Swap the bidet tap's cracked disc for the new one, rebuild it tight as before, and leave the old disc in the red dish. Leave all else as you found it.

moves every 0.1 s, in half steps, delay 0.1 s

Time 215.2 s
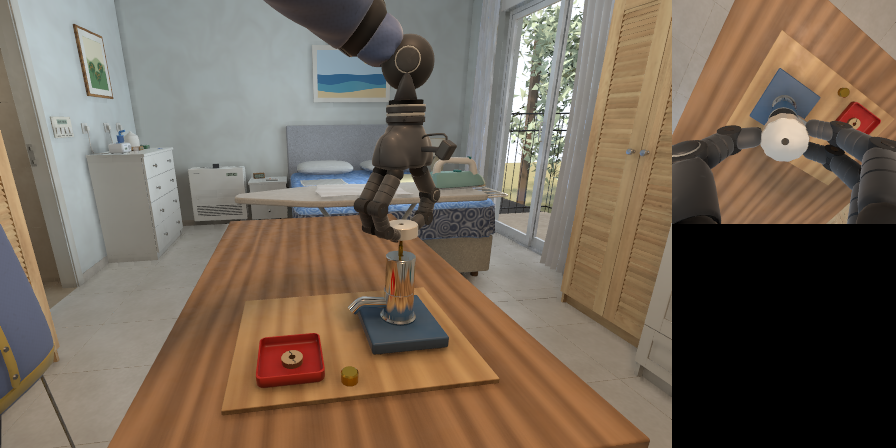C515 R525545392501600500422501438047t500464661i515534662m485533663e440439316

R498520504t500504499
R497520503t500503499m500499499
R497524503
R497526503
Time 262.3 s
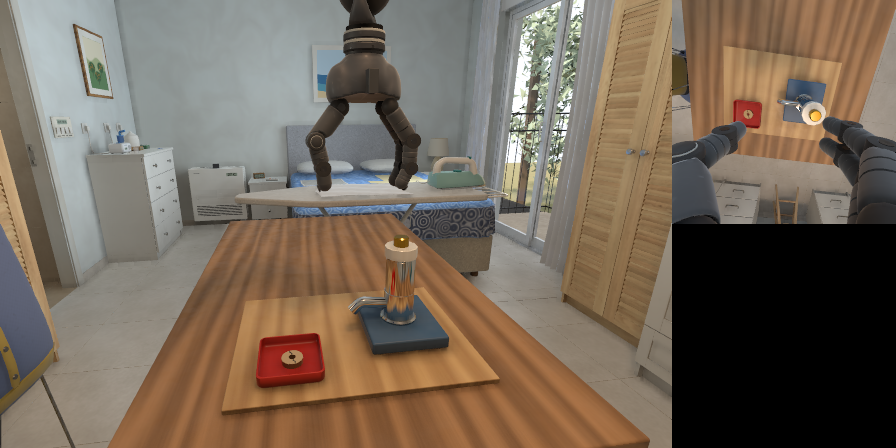C515 R508521390500600500598500520099t500438676i515560678m485560678e431429307

done
